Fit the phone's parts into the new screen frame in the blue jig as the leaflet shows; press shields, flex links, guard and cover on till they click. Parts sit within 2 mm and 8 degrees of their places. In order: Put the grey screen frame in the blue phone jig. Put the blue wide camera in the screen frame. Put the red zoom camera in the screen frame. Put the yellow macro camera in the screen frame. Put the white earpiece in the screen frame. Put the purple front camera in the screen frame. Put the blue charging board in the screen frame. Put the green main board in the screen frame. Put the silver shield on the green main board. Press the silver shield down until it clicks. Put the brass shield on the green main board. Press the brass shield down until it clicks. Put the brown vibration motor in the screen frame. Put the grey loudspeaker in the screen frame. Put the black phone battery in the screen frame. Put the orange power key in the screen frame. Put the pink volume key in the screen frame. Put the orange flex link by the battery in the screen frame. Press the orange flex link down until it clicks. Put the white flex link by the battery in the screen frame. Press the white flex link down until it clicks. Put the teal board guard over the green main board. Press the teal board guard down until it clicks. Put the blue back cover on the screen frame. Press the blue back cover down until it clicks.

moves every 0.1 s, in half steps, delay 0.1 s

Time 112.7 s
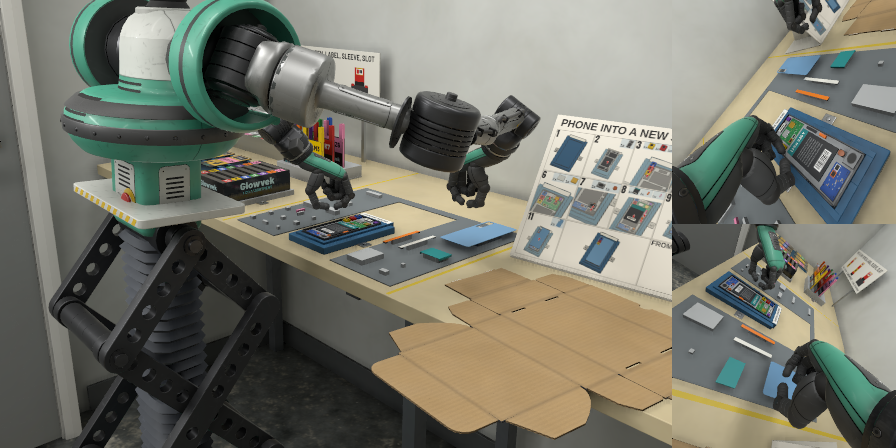C518 R563604589499600500451499587002t518535606i519560608m506543574r490540566l479539560e534548499 L494616624503600500403503478000t518465606i518443607m506457573r490460565l478461559e404551669

L477500545500538496500t500499500i500499500r500500501
L479500545498538496500
L477500545498538498500
L479500543498538498500
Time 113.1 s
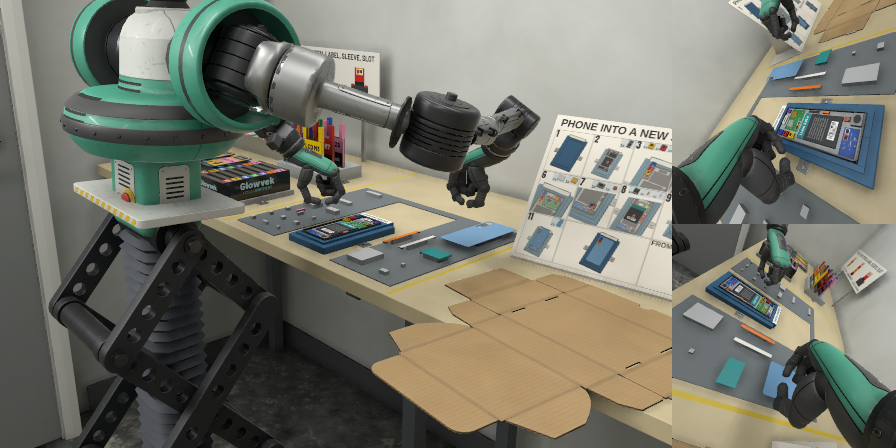C518 R563604589499600500451499587002t518535606i519560608m506543574r490540566l479539560e534548499 L489616634506600499400506508000t518464606i518442608m506457574r490460566l479461560e390541672

L477504543500538498500
L479504545500538496500e486458505
L479504545500538496500e490464503
L479504545500538498500
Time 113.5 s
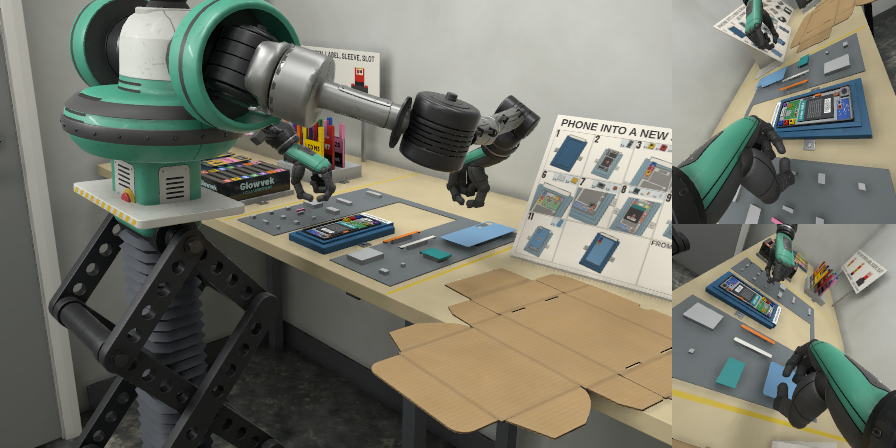C518 R563604589499600500451499587002t518535606i519560608m506543574r490540566l479539560e534548499 L485617642507600497405508530000t518464606i518442608m506457574r490460566l479461560e387536672

L477506543500538498500
L479508543500540498500
L479508541498540496500
L479510541498540496500
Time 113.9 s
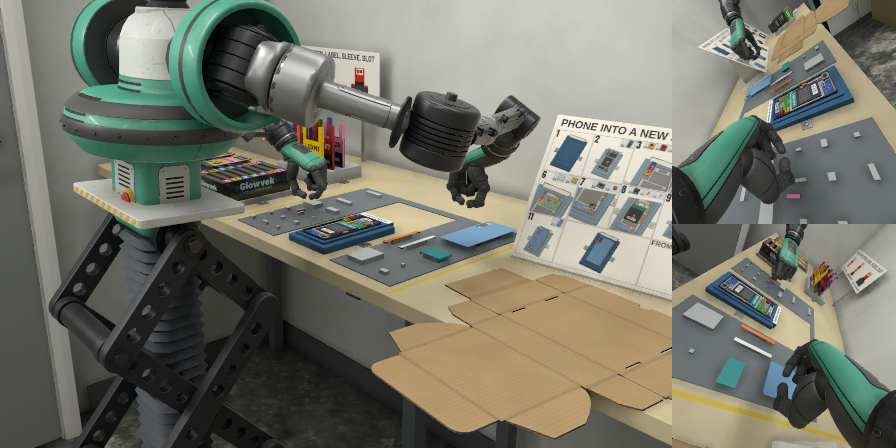C518 R563604589499600500451500587002t518535606i519560608m506543574r490540566l479539560e534548499 L481618651508600495417509554000t518464606i518442608m506457574r490460566l479461560e384535672

L480512539500538496500
L482516535500536498500
L484518529500532498500
L491512519500520498500
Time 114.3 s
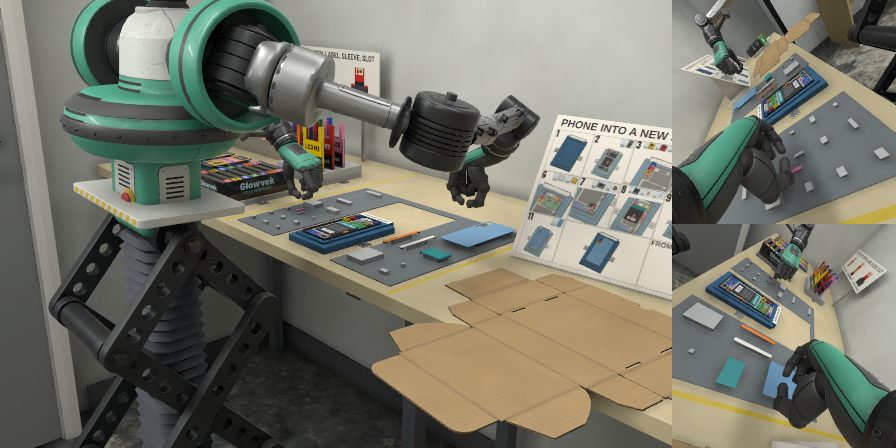C518 R563604589499600500451500587002t518535606i519560608m506543574r490540566l479539560e534548499 L477621658509599492433512574000t518464606i518442608m506457574r490460566l479461560e385539672

hold
L500500500500502500500
hold
hold
L500514500502498502500e510498503
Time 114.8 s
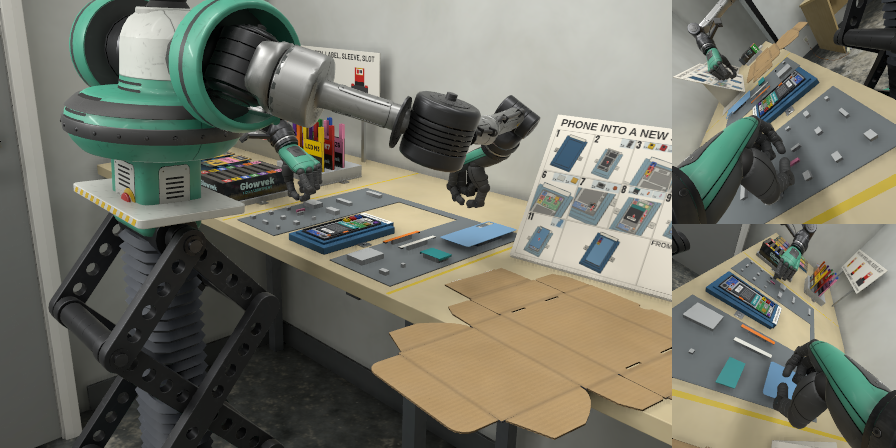C518 R563604589499600500451500587002t518535606i519560608m506543574r490540566l479539560e534548499 L476622660509599492438512578000t518464606i518442608m506457574r490460566l479461560e387540672

L500528500502498504500
L500530500
L500522498
hold
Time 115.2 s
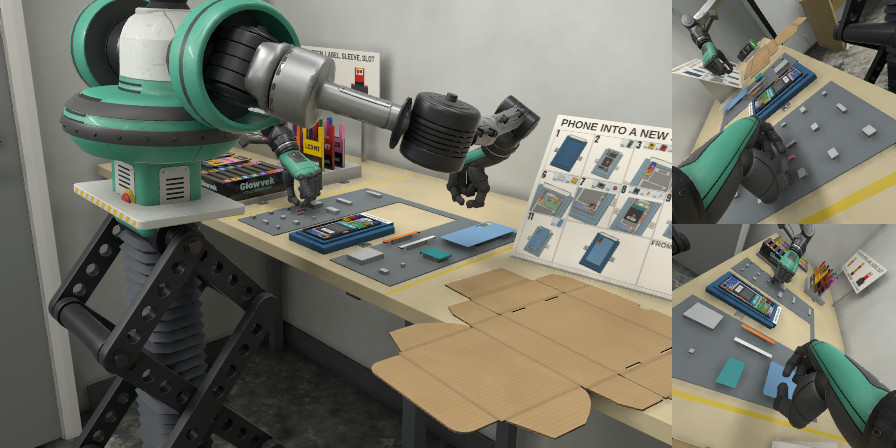C518 R563604589499600500451500587002t518535606i519560608m506543574r490540566l479539560e534548499 L476626660507599492438510577000t518464606i518442608m506457574r490460566l479461560e389541672

hold
hold
Lt499496500i500505500
L500500500
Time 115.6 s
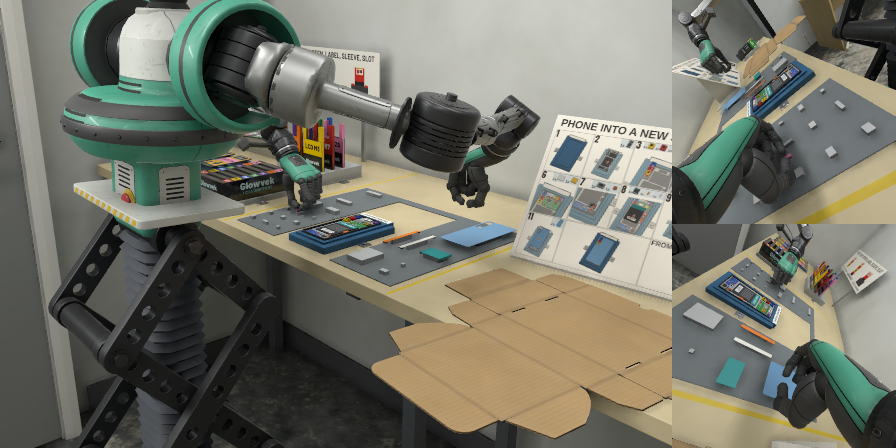C518 R563604589499600500451500587002t518535606i519560608m506543574r490540566l479539560e534548499 L476627660507599492438510577000t518463606i518443608m506457574r490460566l479461560e389542672

hold
Lt500502501i500501500
Lt501499499i501502499r500500499l500500499
Lt501498498i501503498m500500497r500500497l500500497
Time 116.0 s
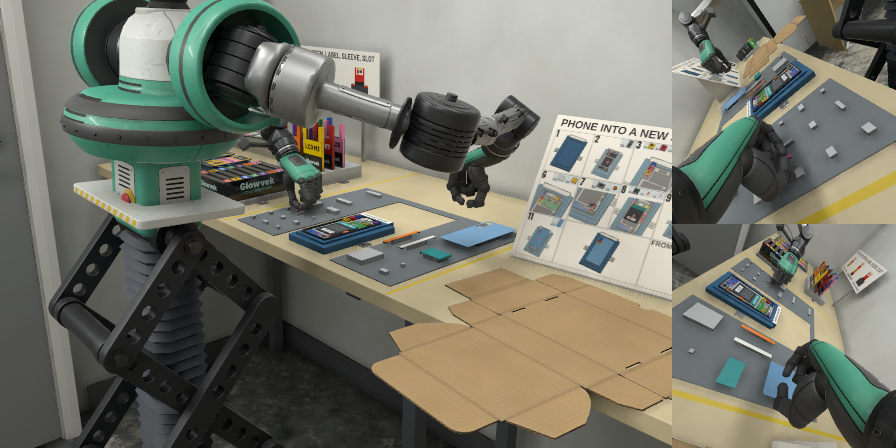C518 R563604589499600500451500587002t518535606i519560608m506543574r490540566l479539560e534548499 L476627660507599492437510577000t517462606i519446608m506457574r490460566l479461560e389542672

Lt501496498i501504498l501500497
Lm500500497r500500497
L500500500m500500497r500500497l501499498
Lm500500497r500500497l500500498
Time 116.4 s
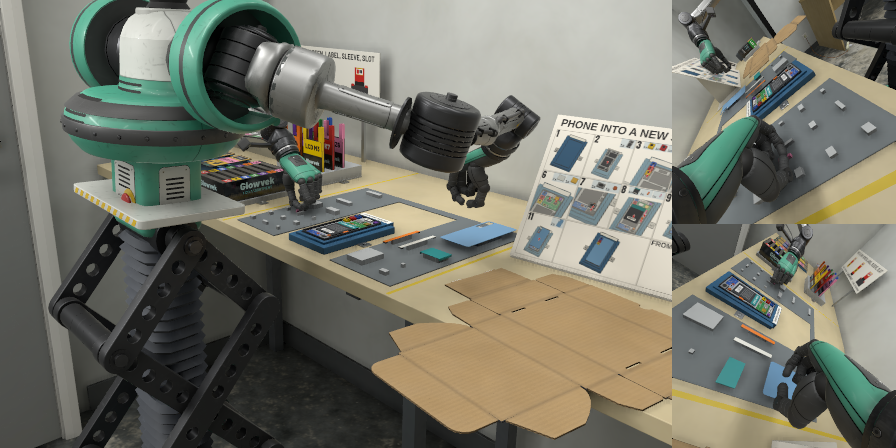C518 R563604589499600500451499587002t518535606i519560608m506543574r490540566l479539560e534548499 L476627660507599492437510577000t518460605i520448606m506457571r490460563l479461557e389542672

L500496500m500500497r500500497l500500498
L500492500m500500499r500500499
L500488500t500501500i500498500m500500502r500500502l500500502
L500484500t500503501i499495501m500500506r500501503l500501504
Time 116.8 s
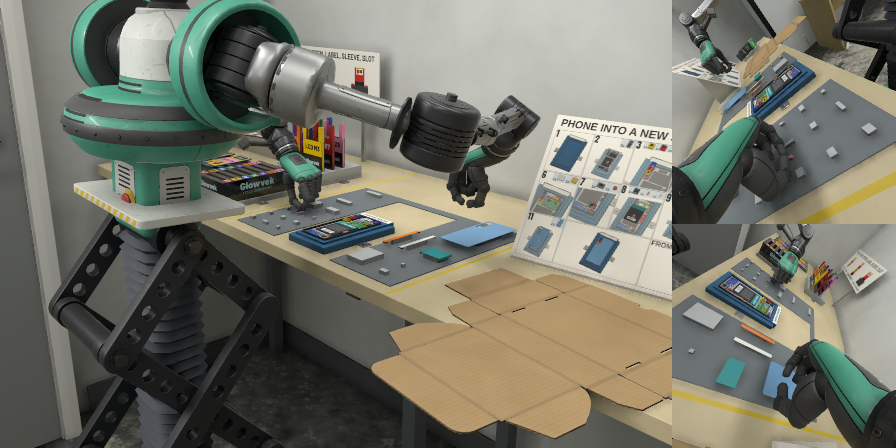C518 R563604589499600500451500587002t518535606i519560608m506543574r490540566l479539560e534548499 L476626660507599493438510577000t518460605i520448607m506457568r490460561l479460555e389541672

L498476500t500504501i499494501m500500506r500500502
L498478500i499496501r500500502
L500486500r500500502l500500502
L500496500
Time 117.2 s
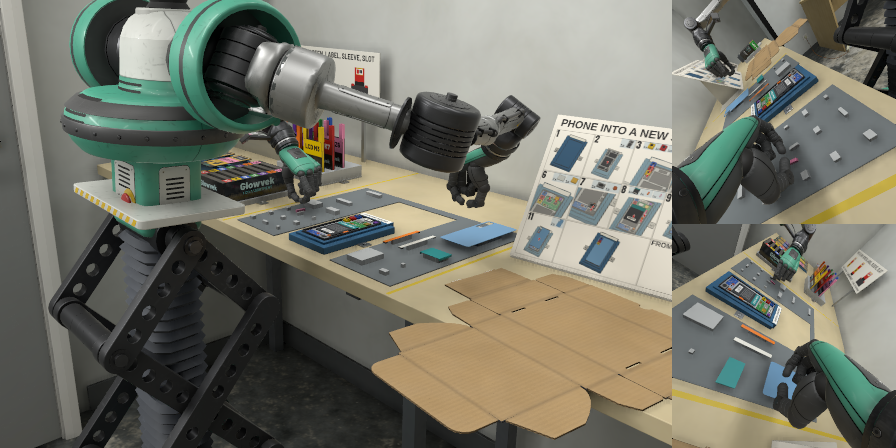C518 R563604589499600500451499587002t518535606i519560608m506543574r490540566l479539560e534548499 L476623660507599492438510577000t518463606i519442608m506457574r491460564l479461558e387540672

Lr500500502
hold
L502506500502504502500
L504514502508512504500
L508520502512518507500
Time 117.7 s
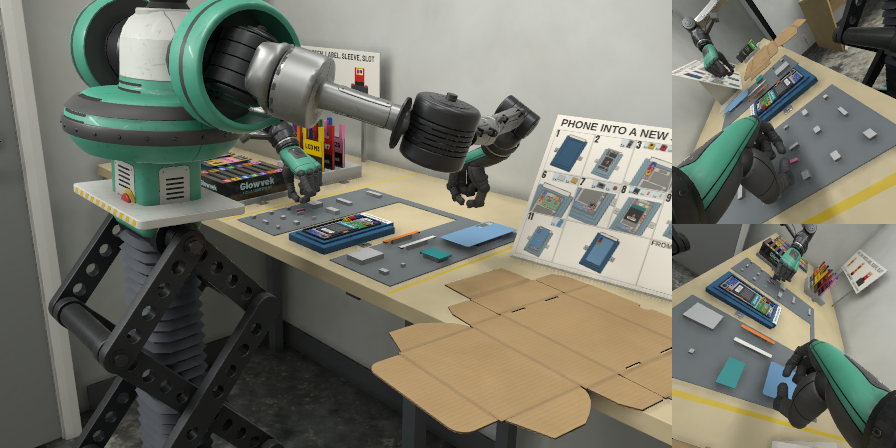C518 R563604589499600500451500587002t518535606i519560608m506543574r490540566l479539560e534548499 L476623660506600493439509579000t518464606i519442608m506457574r491460566l478461560e388540672

L508520502511518509500
L506516502510514507500
L502510500506508504500
L500506500
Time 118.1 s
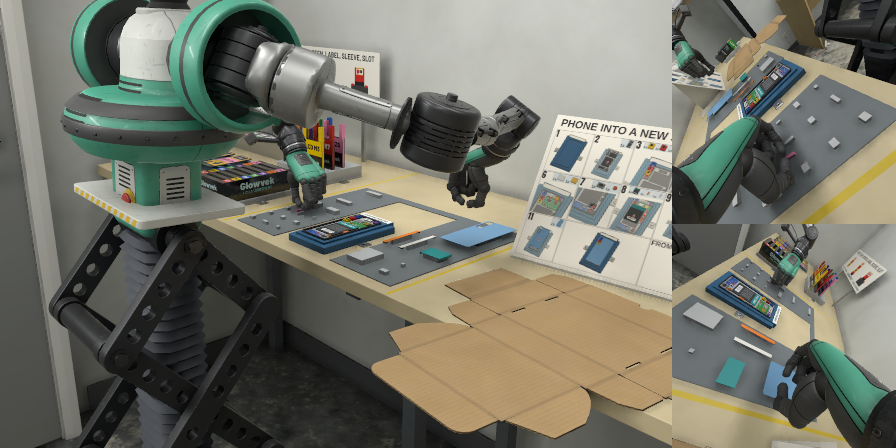C518 R563605589499600500451500587002t518535606i519560608m506543574r490540566l479539560e534548499 L477627661501600500448500585000t518464606i519442608m506457574r491460566l478461560e394541672

hold
L500500500
hold
Lt500496500i501505500
hold
Lt500496500i500505500
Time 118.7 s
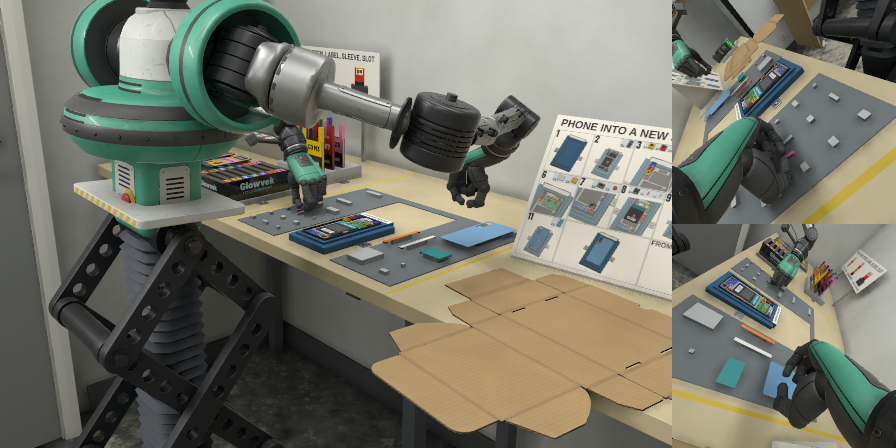C518 R563604589499600500451500587002t518535606i519560608m506543574r490540566l479539560e534548499 L477628661500600500448500586000t518462606i519444608m506457574r491460566l478461560e395541672

L500500500t500501500i499500500
Lt500499498i500502498m500500499r500499499l500500499
Lt501497497i501504497m500500497r500500497l501500497
hold
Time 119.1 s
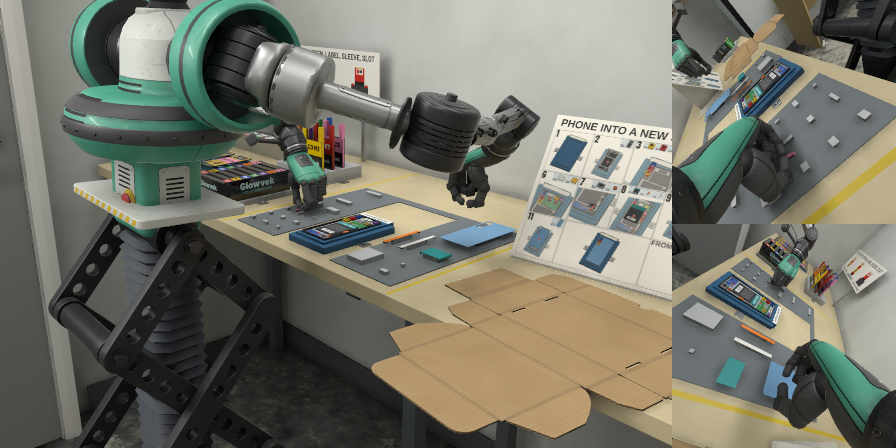C518 R563604589499600500451500587002t518535606i519560608m506543574r490540566l479539560e534548499 L477628661500600500448500586000t518462606i519446608m507457574r491460566l478461560e395541672

Lm500500497r500500497l501499497
Lm500500497r500500497l501500497
L500490496m500500497
L504476492m500500497r499500497l500500498e498484502
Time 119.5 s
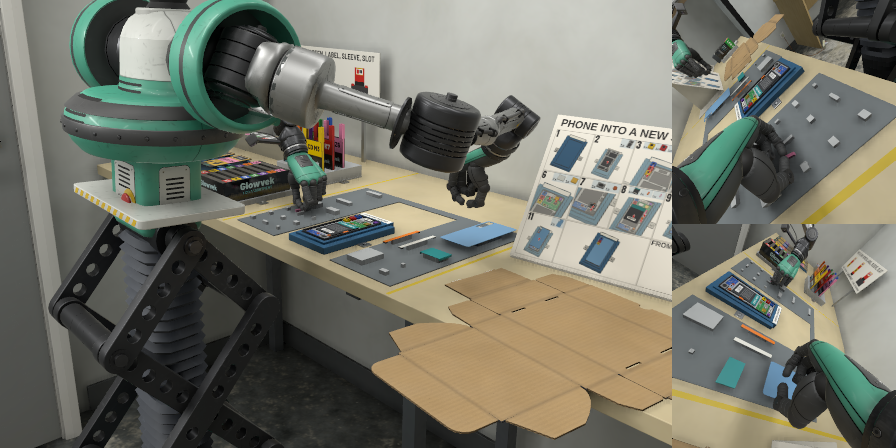C518 R563604589499600500451500587002t518535606i519560608m506543574r490540566l479539560e534548499 L477628661500600500448500586000t518462606i519446608m507456570r491460562l479461556e395541672

L518464475500496500500e502476504
L533464448500494500500m500500497l500499498
L547472425500492500500r500499499
L555478415500492500500
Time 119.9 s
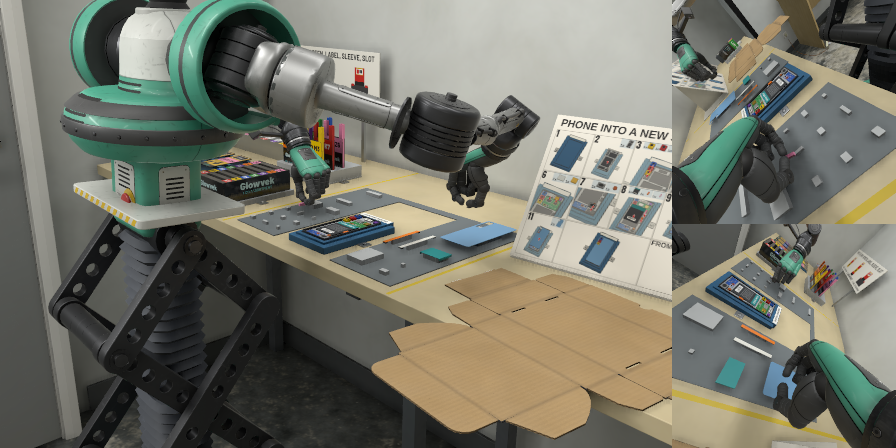C518 R563605589499600500451500587002t518535606i519560608m506543574r490540566l479539560e535548499 L482621654500600500446500584000t518462606i519446608m507456566r490460559l479460553e398538673

L556486413500490500500
L556492413500490500500m500499499r500499499l500499499e557492494
L556496413500490498500e565492490
L556500413500490498500e569490486
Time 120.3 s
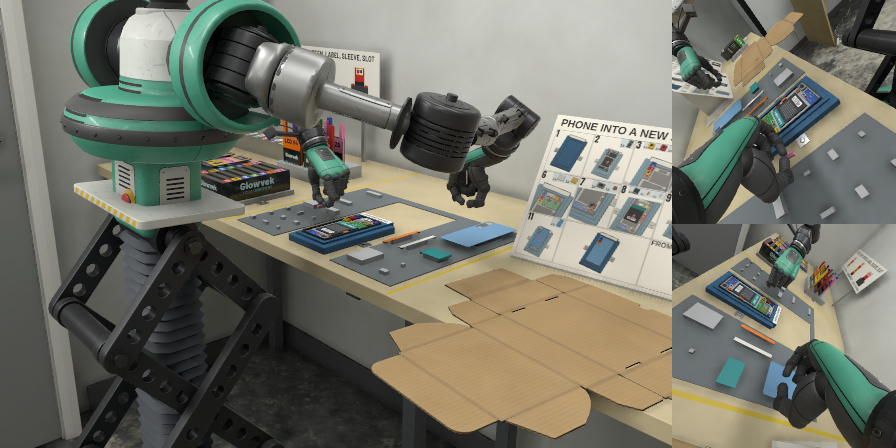C518 R563604589499600500451500587002t518535606i519560608m506543574r490540566l479539560e534548499 L492619639500600501441499581000t518462606i519446608m507456565r490459558l479460553e406537672

L554504413500492498500e571494482
L553504415500492500500e576494477
L547506427500492500500e568496476
L538508444500494498500
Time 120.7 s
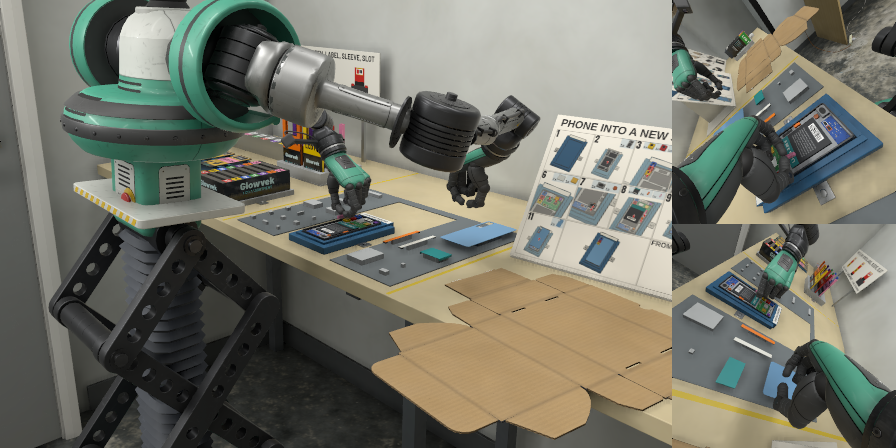C518 R563605589499600500451500587002t518535606i519560608m506543574r490540566l479539560e534548499 L505620619500600501436499577000t518462606i519446608m507455564r490459558l479459552e424535667

L522508465500496498500
L509502485
hold
hold
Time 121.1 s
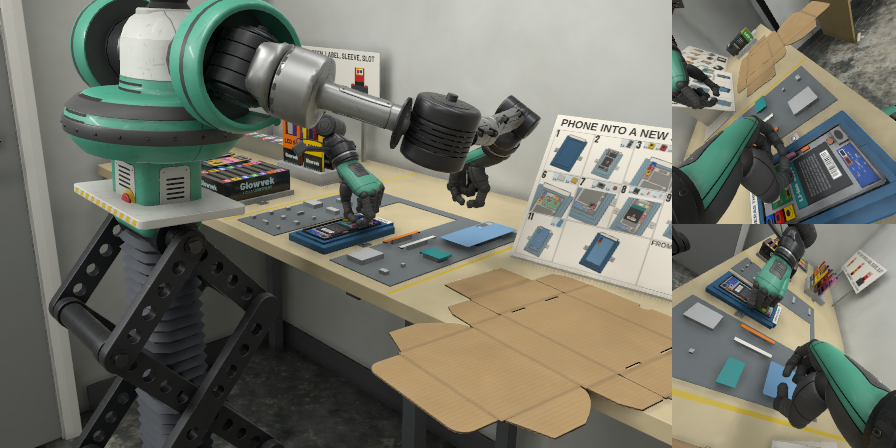C518 R563604589499600500451499587002t518535606i519560608m506543574r490540566l479539560e534548499 L509621613500600501434499575000t518462606i519446608m507455564r490459558l479459552e428535666

hold
L500506500500494500500
L500512498500488500500t500497499i500503499r500499500
L498510498498488500500t500499500i500501500
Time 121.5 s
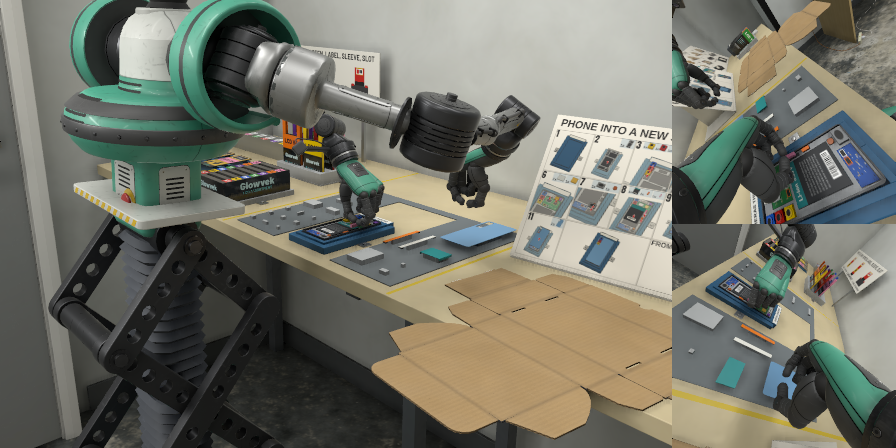C518 R563604589499600500451500587002t518535606i519560608m506543574r490540566l479539560e534548499 L509622613500600501432499573000t518462606i519446608m507455564r490459558l479459552e429535666

L498504500t500501500i500499500r500501500
Lt500502500i500498500r500501500
hold
Lt500501500i500497500m500501504r500500503l500500502
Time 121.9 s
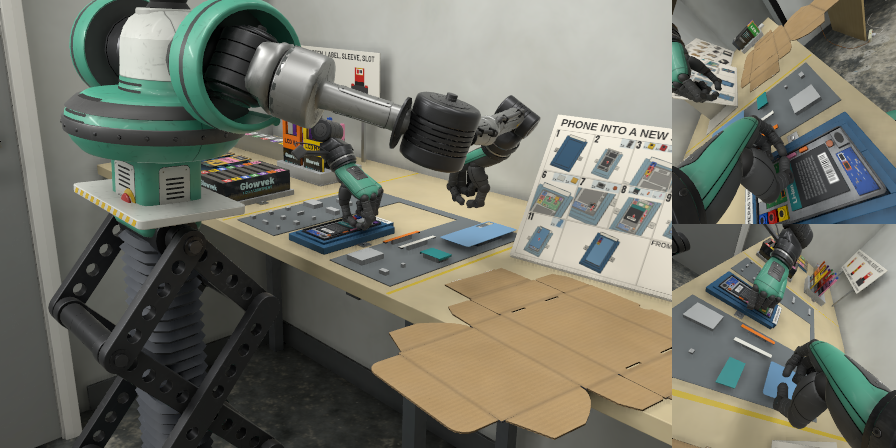C518 R563604589499600500451500587002t518535606i519560608m506543574r490540566l479539560e534548499 L509623613500600500429500570000t518463606i519445608m507455564r490459558l479459552e428535666

Lm500500506r500500504l500501503
L500498500m500500506r500501503
L496484504m500500506r500500502l501502503
L489470511t500503500i499497500r500500502l501501503
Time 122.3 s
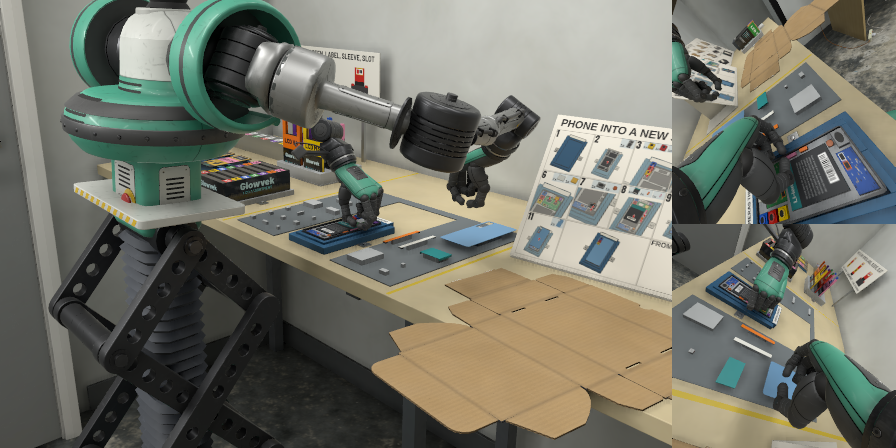C518 R563604589499600500451499587002t518535606i519560608m506543574r490540566l479539560e534548499 L509623613500600500429500570000t518464606i519442608m507456570r490459561l478460555e428535666

L476460533500498500500t500508502i499492500r500500502l501501503e463472520
L459462550500498500500t499513501i498487500r500500502l500500502
L448464563500496500500t499516502i498484500r500500502l500500502
L444468569t496515505i497483506r500500502
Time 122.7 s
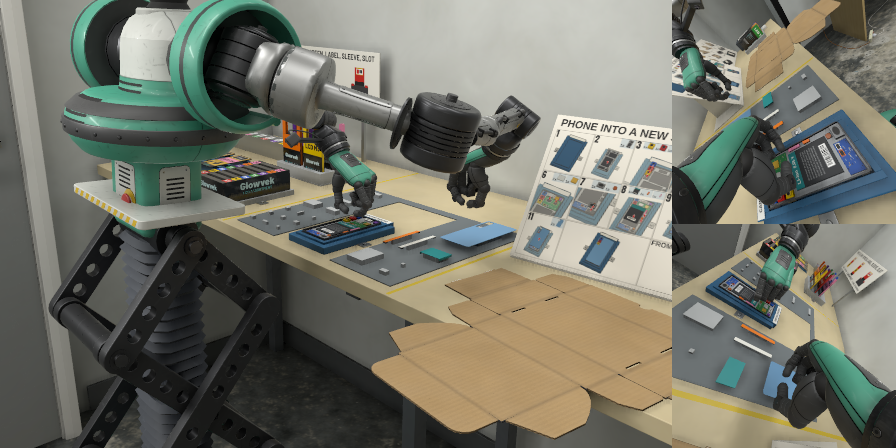C518 R563605589499600500451499587002t518535606i519560608m506543574r490540566l479539560e535548499 L505616619501600500428500570011t518471607i518435608m507456574r491460563l479461558e421531669

L443472571500498500500t497514508i498486508e417486519
L445476571500498502500
L446478569500496502500t499505503
L443480571
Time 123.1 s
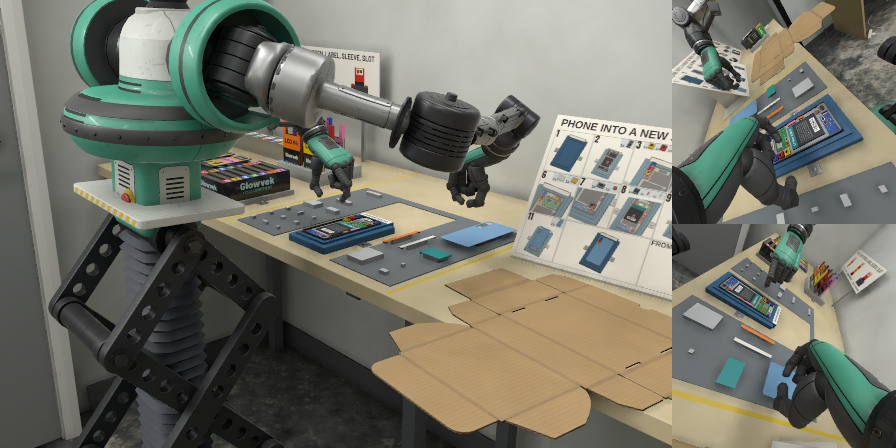C518 R563604589499600500451499587002t518535606i519560608m506543574r490540566l479539560e534548499 L493610633501600500427501568038t514489615i515416616m507456574r491460565l479461559e404528673

L441482570t501501500
R498500502 L443482571500498502500
R489504511 L443484571500496502500t501500500e432496492
R478512527498498500500 L443486573e437494490
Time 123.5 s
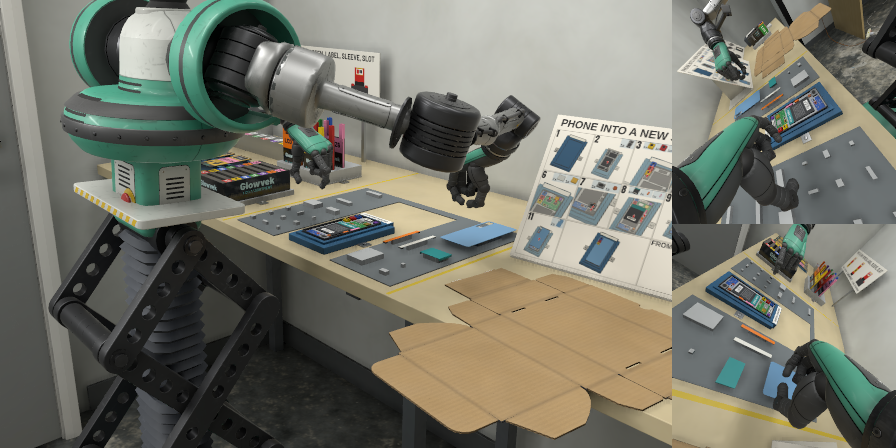C518 R563604589499600500451499587002t518535606i519560608m506543574r490540566l479539560e534548499 L481606647501600500426501567040t515491615i515415616m507456574r491460565l479461559e387529673

R461520546500494500500 L443488573502498500500e445494488
R450530561500492500500 L448494567500498500500
R446534569500492498500 L459496554500498500500
R444542569500494500500 L470502536500498502500
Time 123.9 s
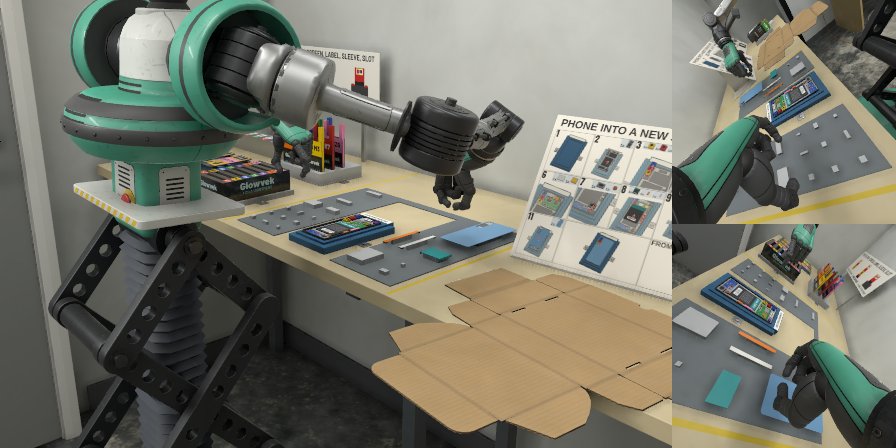C518 R554609599499600500447500585002t518535606i519560608m506543574r490540566l479539560e535552508 L469604662501600500424501565040t515490615i515415616m507456574r491460565l479461559e373528670

R446550563502494500500 L485502519
R450554557502494500500
R463548542500494500500
R476536527500496500500
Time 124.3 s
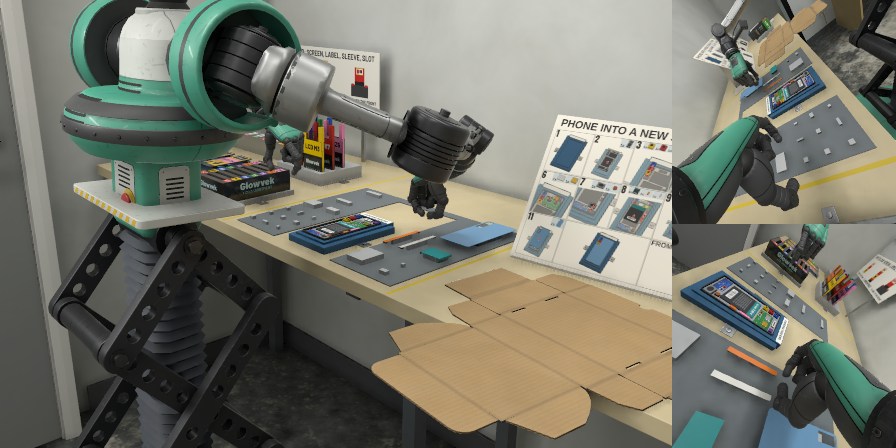C518 R545618610499600500444500583002t518535607i519560608m506543574r490540566l479539560e533557515 L465604666501600500424500565040t515490615i515415616m507456574r491460565l479461559e372529670

R489520513
hold
hold
hold
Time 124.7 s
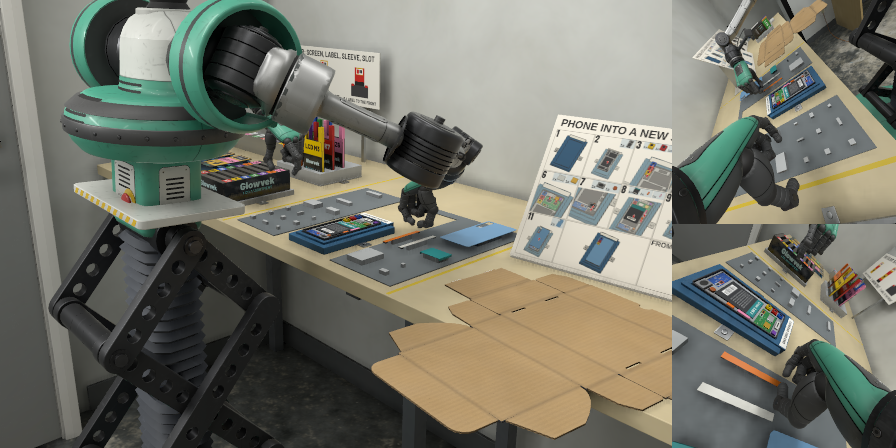C518 R542623614499600499443500582002t518535607i519560608m506543574r490540566l479539560e532559520 L466604666500600500424500565040t515490615i515415616m507456574r491460565l479461559e372528670

hold
R500510498
R500520498
R500520498
R502512500
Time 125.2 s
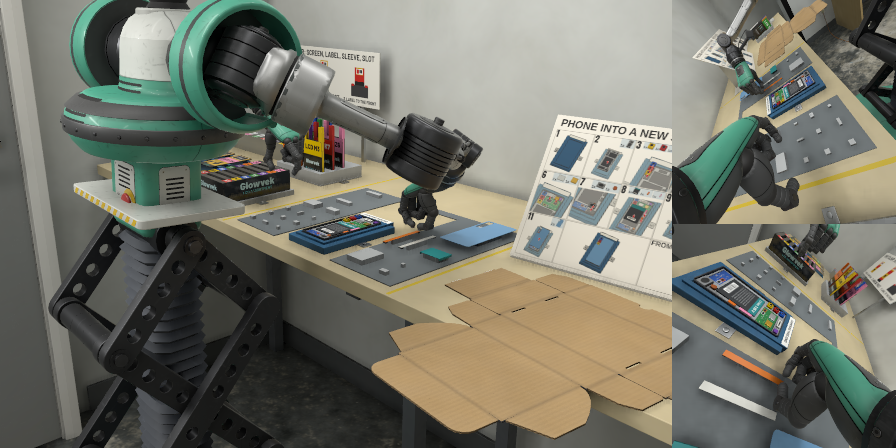C518 R542626613499600499442500582002t518535607i519560608m506543574r490540566l479539560e531560520 L466604666500600500424500565040t515490615i515415616m507456574r491460565l479461559e372528670

R502506500
hold
R498500500
Rt500502500i500498500
Rt500505500i500495500
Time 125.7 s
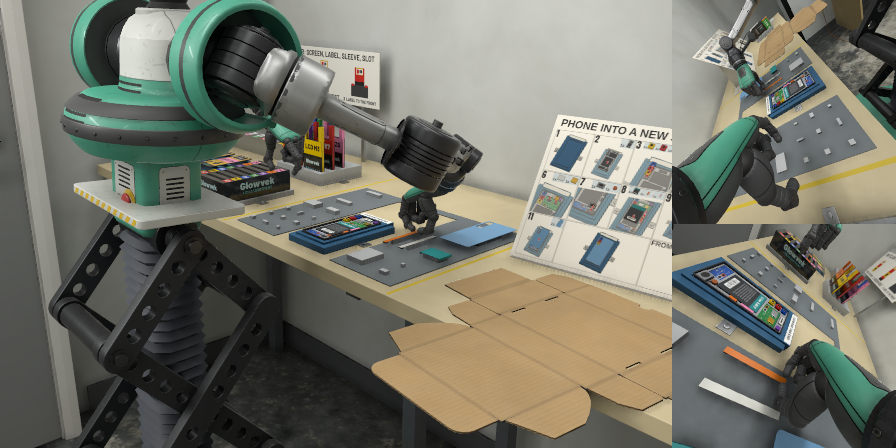C518 R542627613499600500443500582001t518535607i519559608m506543574r490540566l479539560e531561520 L466604666500600500424500565040t515490615i515415616m507456574r491460565l479461559e372528670

hold
Ri501495500
Rt500499499i500498499
Rt501502497i501496497m500500497r500500497l500500498
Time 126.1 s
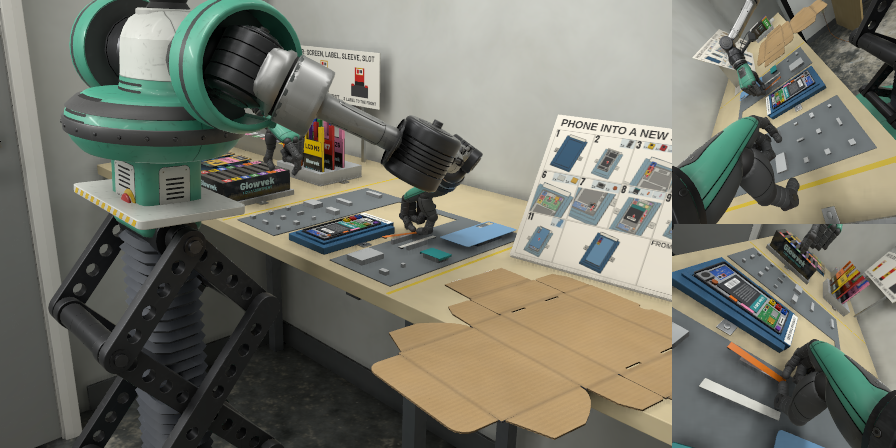C518 R542627613499600500443500582000t517537607i519556609m506543574r490540566l479539560e531561520 L466604666500600500424500565040t515490615i515415616m507456574r491460565l479461559e372528670

Rl501500497
Rt501505497i501496498m500500497r500500497
Rt500505498m500500497r500500497l501501497
Rm500500497r500500497
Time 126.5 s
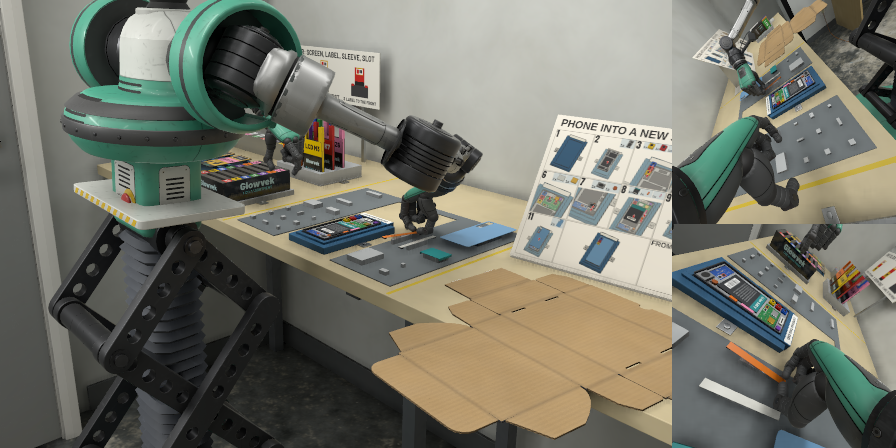C518 R542627613499600500443500582000t518536606i519556608m506543571r490540563l479539557e531561520 L466604666500600500424500565040t515490615i515415616m507456574r491460565l479461559e372528670

Rm500500497r500500497l500500498
R500496500m500500497r500500497l500500498
R496482502e506486494
R488464503502500498500m500500497r500501498l500501498
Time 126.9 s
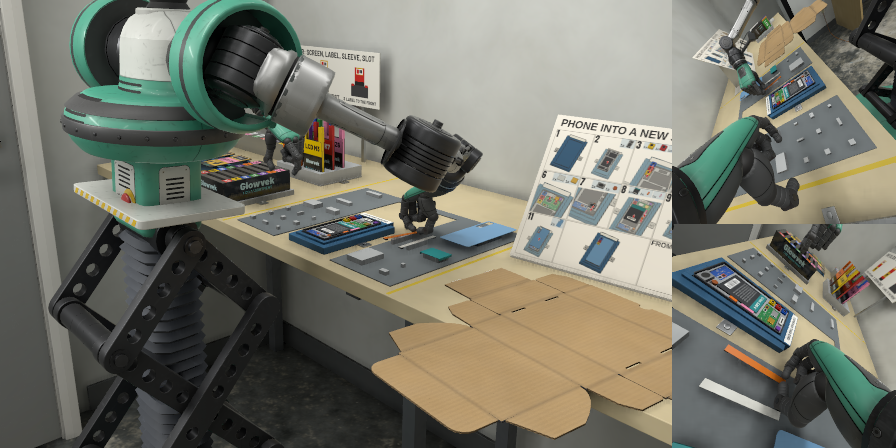C518 R542627613499600500443500582000t518536607i519556608m506544567r490540559l479540554e531561520 L466604666500600500424500565040t515490615i515415616m507456574r491460565l479461559e372528670

R461452510504500498500
R431454516506500500500
R408466522508500501500m500501499r499501499l500501500
R400484526510500501500
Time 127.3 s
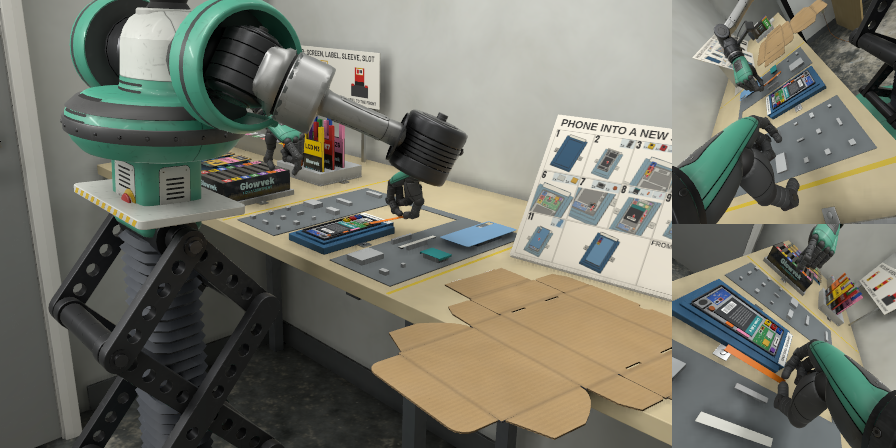C518 R532618616500600503443498582000t518536607i519556608m506544565r490541558l479541552e533558517 L466604666500600500424500565040t515490615i515415616m507456574r491460565l479461559e372528670

R398500528510500501500
R402510526508500502500e492514507
R423516519506500500500e493512510
R445518513506500500500e494512508
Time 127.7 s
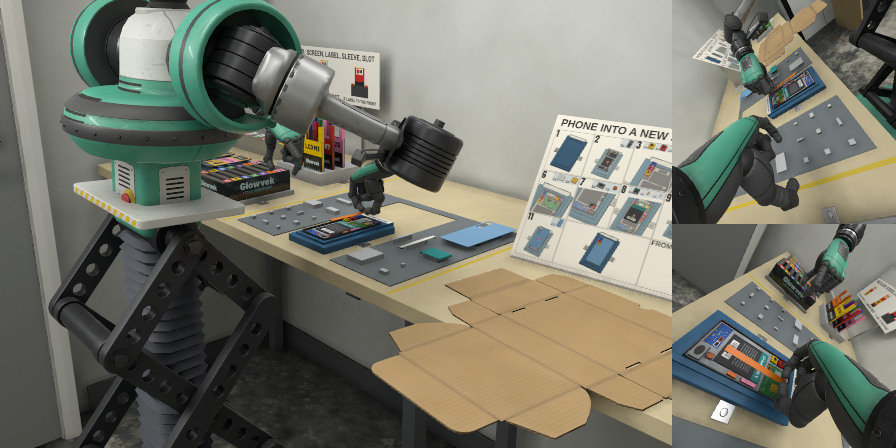C518 R512618622500600509443493582000t518536607i519556608m506545564r490542557l478541552e531560517 L466604666500600500424500565040t515490615i515415616m507456574r491460565l479461559e372528670

R472512506
hold
hold
hold
R500500500
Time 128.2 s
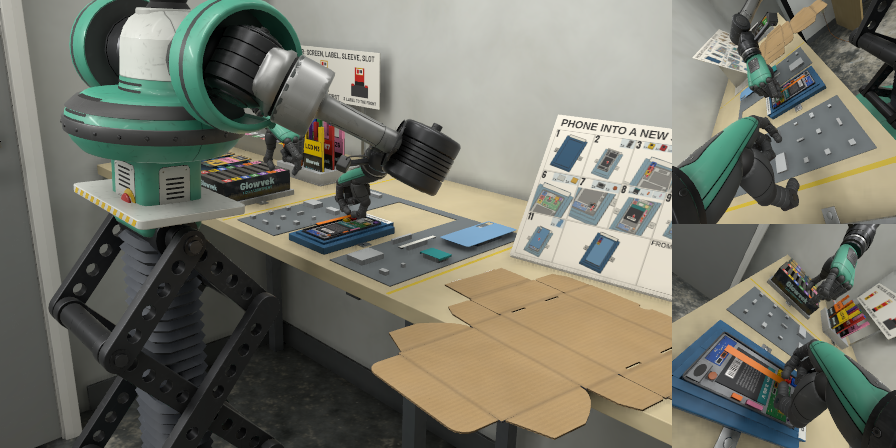C518 R507620623500599511443491581000t518536607i519556608m506545564r490542557l478541552e530562518 L466604666500600500424500565040t515490615i515415616m507456574r491460565l479461559e372528670

R500502500
R500508500504500494500
R500514500507498490500
R498516500507498490500
R498512502t501503498i500497498r500501500
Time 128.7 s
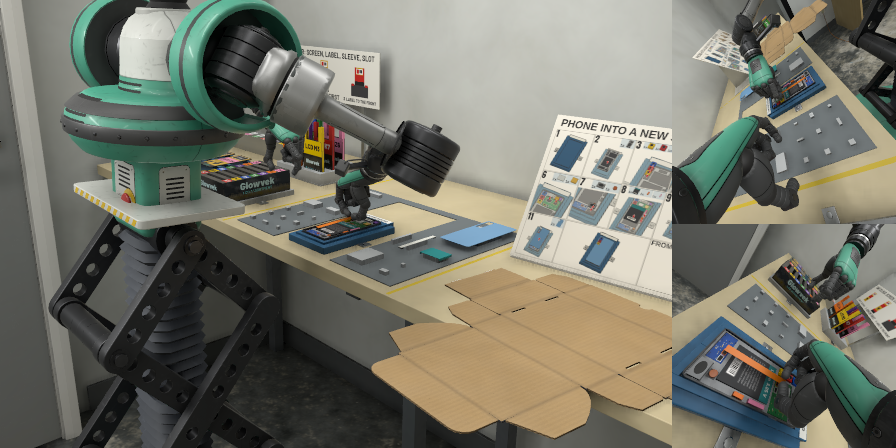C518 R508622623503599513442491581000t518536607i519556608m506545564r490542557l478541552e530562517 L466604666500600500424500565040t515490615i515415616m507456574r491460565l479461559e372528670

R500506502502500498500t500501499i500499499r500501500
R500502500t500499500i500501500r500499500
Rt500499500i500502500r500499500
Rt500497500i500503500
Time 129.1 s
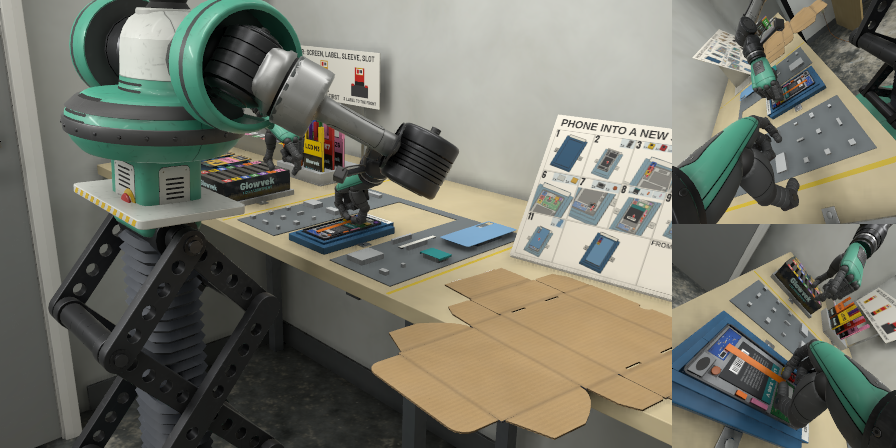C518 R507624623505599515442491581000t518536606i519556608m506545564r490542558l478541552e530563517 L466604666500600500424500565040t515490615i515415616m507456574r491460565l479461559e372528670

Rt500498500i500503500m500499504r500500502l500499502
Rt500499500m500500506r500500504l500498504
Rm500499507r500499503l500500503
Ri499501500m500500505r500500502l500500503
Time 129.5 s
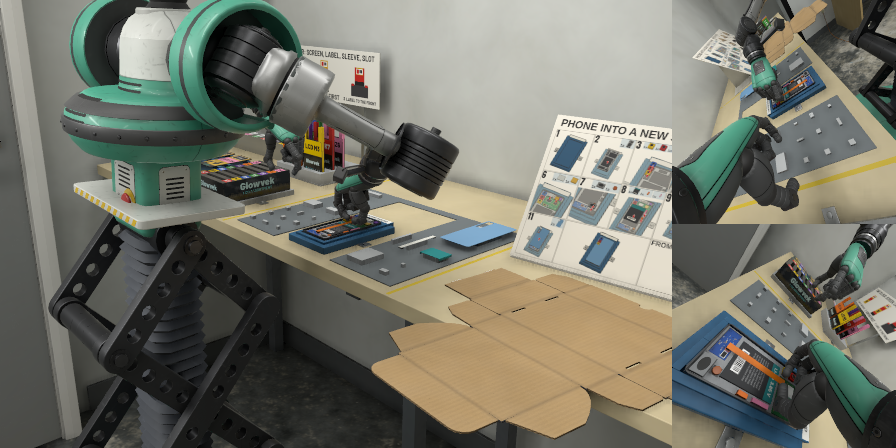C518 R507624623505599515442491581003t518534606i519559608m506544568r490541560l478540554e530563517 L466604666500600500424500565040t515490615i515415616m507456574r491460565l479461559e372528670

Rr500500502
Rr500500502
Rr500500502
Rr500500502l501499501
R500498500
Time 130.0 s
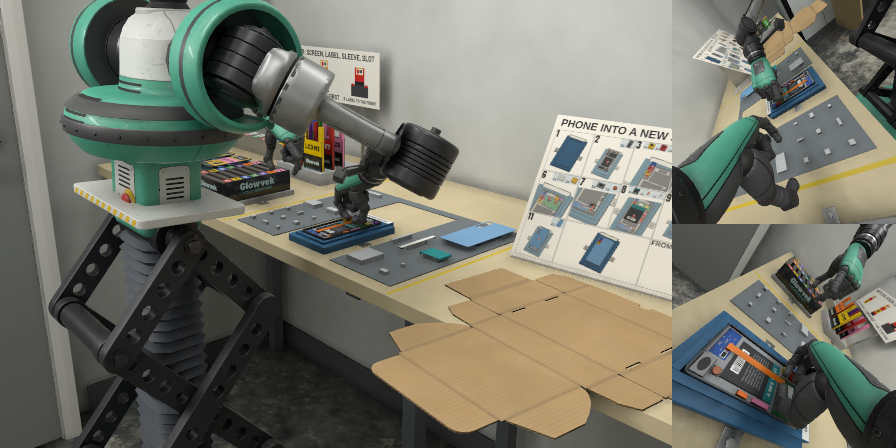C518 R507624623505599515442491581003t518534606i518560608m507544572r490541563l478540557e530563517 L466604666500600500424500565040t515490615i515415616m507456574r491460565l479461559e372528670

R494490498498500502500
R486482495496500504500
R469486486492500507500m500500501r500500501l500500501
R455496479487500511500
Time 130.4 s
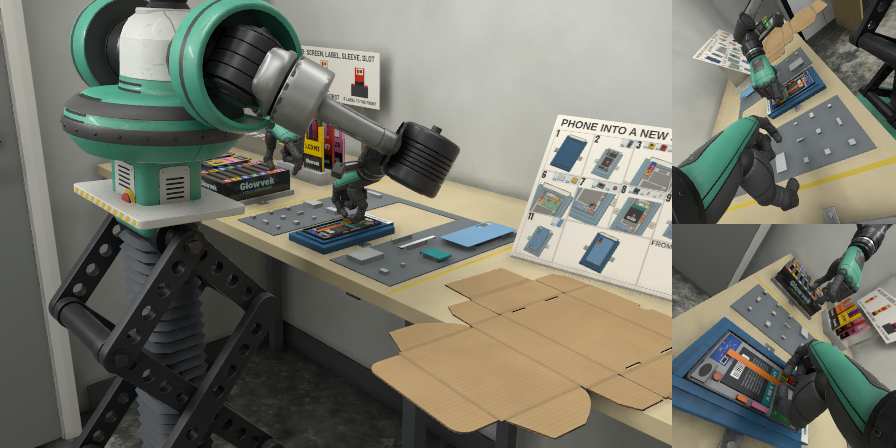C518 R506621623504599513442492581003t518534606i518560608m507544572r490541565l479539558e530562517 L466604666500600500424500565040t515490615i515415616m507456574r491460565l479461559e372528670

R453508479487500513500m500500502
R463512486489500509500r500500501
R481512491494500506500
R494510498
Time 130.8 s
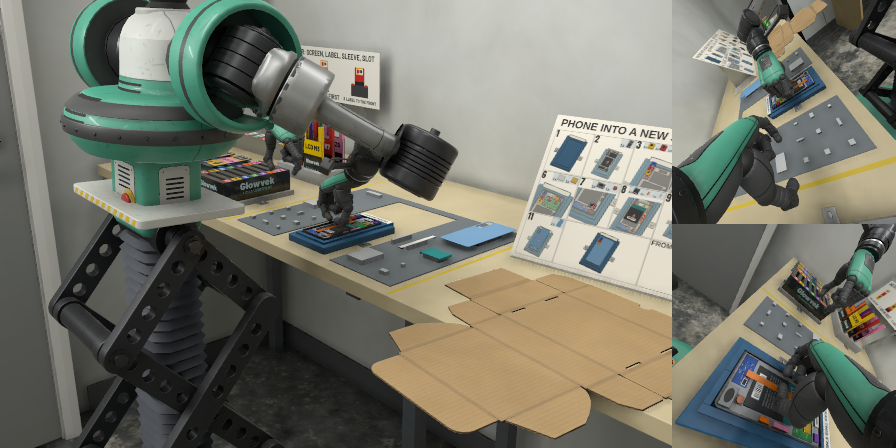C518 R497623619496600505442494581003t518534606i518560608m507543574r490540566l478539559e530563517 L466604666500600500424500565040t515490615i515415616m507456574r491460565l479461559e372528670

R500512500
R500514500
R500520500
R500526498
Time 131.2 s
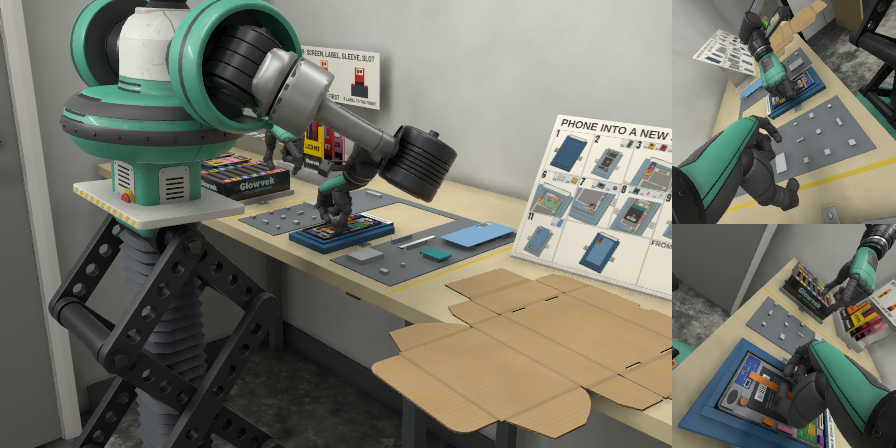C518 R497624619496600505443493582003t518534606i518560607m507544574r490540566l478539559e529564517 L466604666501600501424500565040t515490615i515415616m507456574r491460565l479461559e372528670

R500526498i500500501
Rt500500502
Ri500500502
Rt499500503i499500503
R500522496t499500504
R500506496
